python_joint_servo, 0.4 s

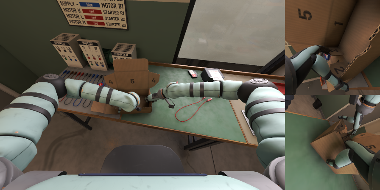R joints 70 48 -91 98 94 -23 -33, 451 -52 876, 25 10 -96, -3 99 10, 8, tips 13 31 103, 17 51 105, 4 52 105. L joints 75 36 -92 113 93 -141 149, 413 152 916, -8 52 -85, -99 -16 -1, 81, tips 14 21 97, 18 -100 98, 4 -100 99. Torso joints 312. Base. Head 0 50. Camera 101 -1 1432, 59 0 -81, 0 -100 0
right.servo_j([1.219, 0.845, -1.595, 1.715, 1.633, -0.397, -0.573])
right.gripper.move(0.008)
right.move_thumb(0.013, 0.031, 0.103)
right.move_index(0.017, 0.051, 0.105)
right.move_middle(0.004, 0.052, 0.105)
left.servo_j([1.301, 0.631, -1.610, 1.974, 1.620, -2.457, 2.593])
left.gripper.move(0.081)
left.move_thumb(0.014, 0.021, 0.097)
left.move_index(0.018, -0.100, 0.098)
left.move_middle(0.004, -0.100, 0.099)
torso.move(0.312)
base.move(0.000, 0.000, 0.000)
head.move(0.001, 0.874)

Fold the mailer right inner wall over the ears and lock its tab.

right.servo_j([1.199, 0.834, -1.594, 1.695, 1.630, -0.385, -0.598])
right.gripper.move(0.000)
right.move_thumb(0.013, 0.028, 0.104)
right.move_middle(0.003, 0.052, 0.104)
left.servo_j([1.295, 0.631, -1.605, 1.967, 1.617, -2.449, 2.576])
left.move_thumb(0.013, 0.021, 0.097)
left.move_index(0.013, -0.093, 0.100)
left.move_middle(0.011, -0.101, 0.097)
